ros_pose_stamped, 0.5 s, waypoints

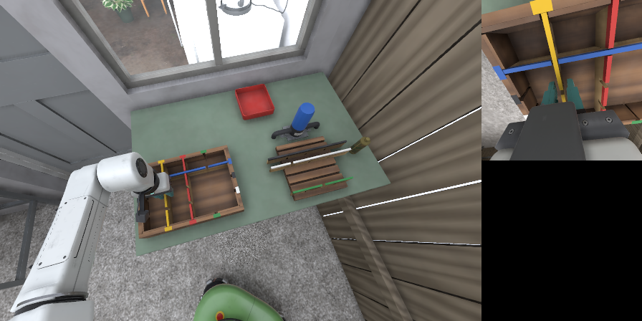R 495 505 47, 0 0 -100, 67 -75 0, 22. Base. Head 27 67. Camera 494 221 644, 34 17 -92, 45 -89 0
pose: {position: {x: 0.4951, y: 0.5049, z: 0.0471}, orientation: {x: 0.934, y: 0.356, z: 0.000, w: 0.002}}
gripper: {position: 0.0223}
base: {forward: 0.0000, left: 0.0000, turn_left: 0.000}
head: {pan: 0.465, tilt: 1.176}

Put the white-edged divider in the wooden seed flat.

pose: {position: {x: 0.5088, y: 0.4889, z: 0.1049}, orientation: {x: 0.921, y: 0.389, z: 0.000, w: 0.001}}
base: {forward: 0.0001, left: -0.0001, turn_left: 0.000}
head: {pan: 0.462, tilt: 1.176}
